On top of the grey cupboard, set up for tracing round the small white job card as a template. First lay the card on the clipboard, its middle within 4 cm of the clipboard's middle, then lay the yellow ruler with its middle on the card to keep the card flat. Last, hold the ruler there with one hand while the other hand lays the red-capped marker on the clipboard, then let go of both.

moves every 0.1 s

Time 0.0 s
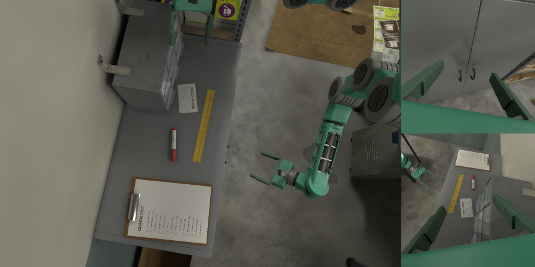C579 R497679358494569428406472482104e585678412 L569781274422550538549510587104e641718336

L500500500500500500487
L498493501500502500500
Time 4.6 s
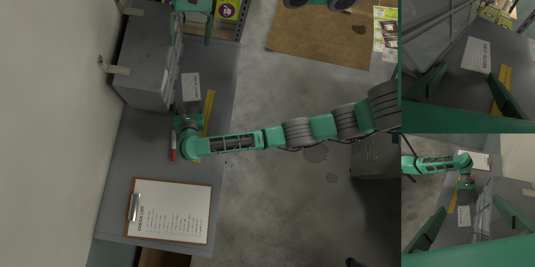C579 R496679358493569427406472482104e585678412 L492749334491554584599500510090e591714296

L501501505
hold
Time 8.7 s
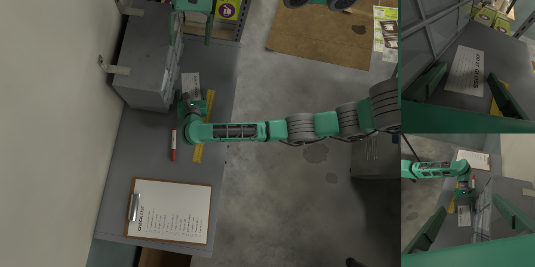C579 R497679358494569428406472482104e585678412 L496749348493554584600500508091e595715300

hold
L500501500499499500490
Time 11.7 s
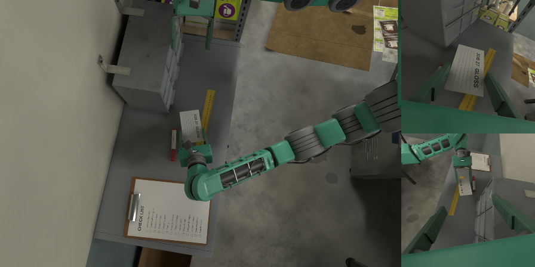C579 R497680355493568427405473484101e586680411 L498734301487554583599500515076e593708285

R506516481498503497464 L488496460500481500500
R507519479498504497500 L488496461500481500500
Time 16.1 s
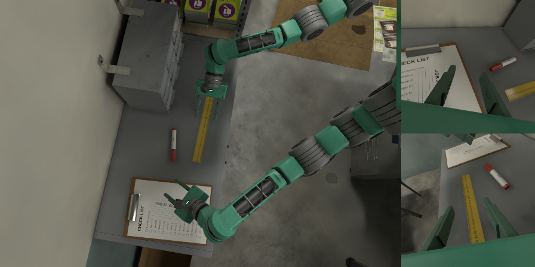C579 R511738313484556419402500519062e608710401 L478734251435560547561503579052e597708276

L501498531498521498500
L502498530498521498500
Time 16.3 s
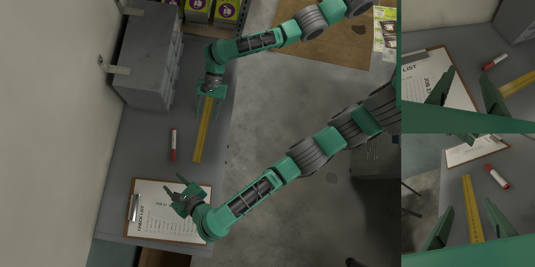C579 R511738313484556419402500519062e608710401 L479734256443561555572504570052e593706275

L501499531498521498500
L502500530498521498500
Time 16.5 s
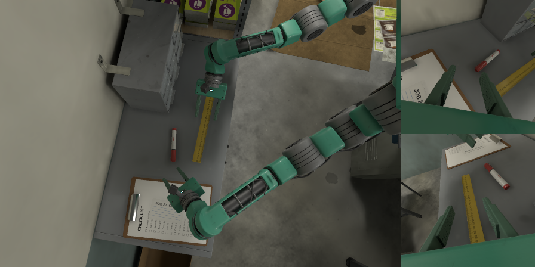C579 R511738313484556419402500519062e608710401 L479734263452563562581504559052e590703274

L502501530498521498500
L502502529498520498500
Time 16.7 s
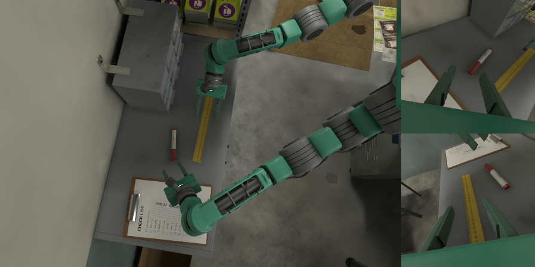C579 R511738313484556419402500519062e608710401 L479734268462564567588503547052e586700274

L502503531498521498500
L502504532498521498500
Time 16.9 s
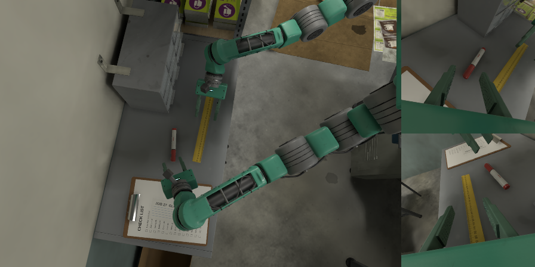C579 R511738313484556419402500519062e608710401 L480735275473565571594503533052e581697274

L502505533498521498500
L502506534498520498500
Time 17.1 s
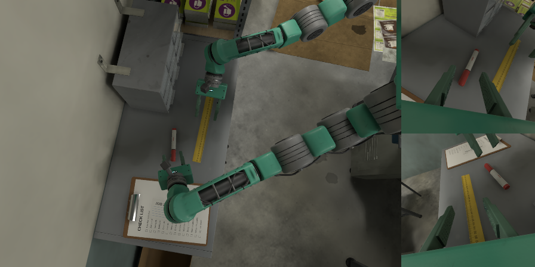C579 R511738313484556419402500519062e608710401 L480736281484567573598502520052e577693275

L501509533498518498500
L501509529499515498500
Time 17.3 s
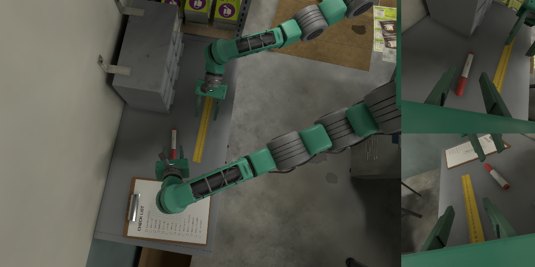C579 R511738313484556419402500519062e608710401 L480737288494568573600501508052e572690277

L501507518499509499500
hold
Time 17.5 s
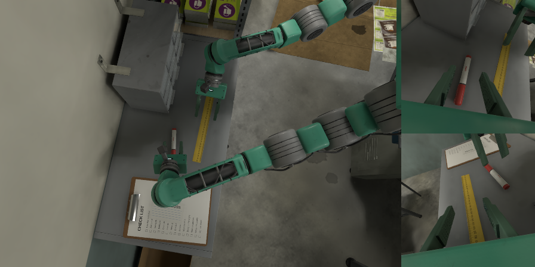C579 R510738313484556419402500519062e608710401 L480738291498568573600500502052e569688278

hold
hold
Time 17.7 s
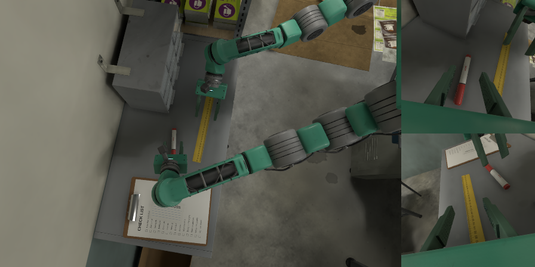C579 R511738313484556419402500519062e608710401 L480739291498568573600500502052e570688278

hold
hold
R499507494e498492497 L499507507e499496503
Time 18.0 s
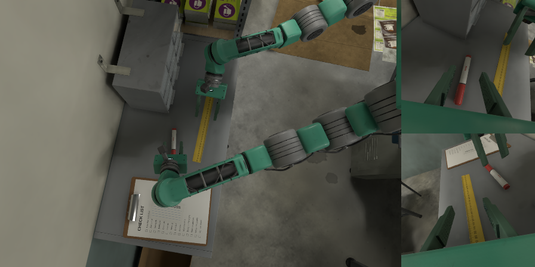C579 R511738313484556419402500519062e608710401 L480739291498568573600500503052e570688278

R497514488e496491495 L499514514500501500500e498499506
R497520485e495494494 L499519518e499504508
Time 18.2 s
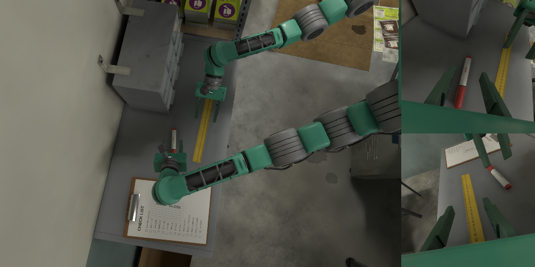C579 R510739312484556419402500519062e607708400 L480740292498568573600500503052e569687279

R498521487 L499520516500501500500
R499517489 L500518512
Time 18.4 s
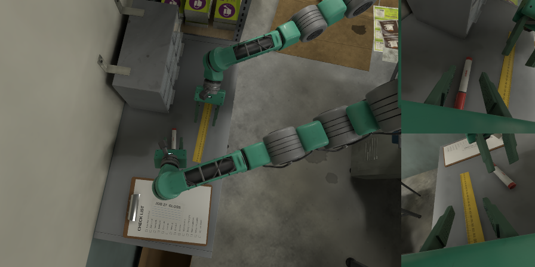C579 R510745308484556419402500519062e606708399 L480745296499568573600500501052e569689280

R498514492 L499515509
R498513495 L499513505
